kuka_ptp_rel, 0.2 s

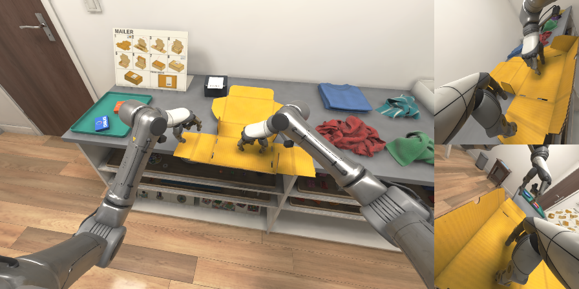R joints 46 27 -40 91 68 -71 -39, 670 -39 18, 15 1 -99, 5 100 2, 39, tips 12 9 133, 17 81 135, 7 47 72, -11 44 64. L joints 23 17 -5 115 38 -81 -13, 652 188 87, 24 -15 -96, -73 62 -28, 36, tips 13 -15 134, 16 -86 135, 7 -47 80, -11 -43 71. Torso joints 670. Base. Head 9 46. Camera 130 12 590, 69 10 -72, 15 -99 0

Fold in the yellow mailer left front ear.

R: PTP_REL {A1 -0.01, A2 -0.04, A3 -0.02, A4 -0.10, A5 0.00, A6 0.04, A7 -0.07}
R: GRIP(24.0)
R: SET_middle({middle_x 0.0, middle_y 0.5, middle_z 1.2})
L: PTP_REL {A1 -5.98, A2 -3.28, A3 -2.57, A4 9.36, A5 -10.52, A6 -1.94, A7 7.17}
L: GRIP(35.6)
